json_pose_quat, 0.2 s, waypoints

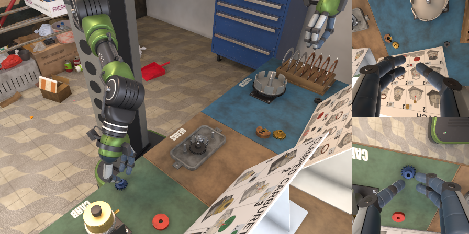R 314 -448 53, 1 1 -100, -10 100 1, 18, tips 0 -18 145, 12 17 147, -12 17 147. L 636 155 263, 1 -29 -96, 45 86 -26, 18, tips 0 18 145, 12 -17 146, -12 -17 146. Base. Camera 686 -754 656, -40 64 -66, 85 53 -1
{"right": {"position": [0.314, -0.448, 0.053], "rotation": [0.004, -0.049, 0.999, 0.004], "gripper": 0.018, "thumb": [0.000, -0.018, 0.145], "index": [0.012, 0.017, 0.147], "middle": [-0.012, 0.017, 0.147]}, "left": {"position": [0.636, 0.155, 0.263], "rotation": [0.039, 0.228, 0.962, -0.143], "gripper": 0.018, "thumb": [0.000, 0.018, 0.145], "index": [0.012, -0.017, 0.146], "middle": [-0.012, -0.017, 0.146]}, "base": [0.000, 0.000, 0.000]}

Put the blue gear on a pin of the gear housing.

{"right": {"position": [0.311, -0.454, 0.049], "rotation": [0.003, -0.043, 0.999, 0.000], "index": [0.012, 0.016, 0.147], "middle": [-0.012, 0.018, 0.147]}, "left": {"index": [0.012, -0.017, 0.147], "middle": [-0.012, -0.017, 0.147]}}
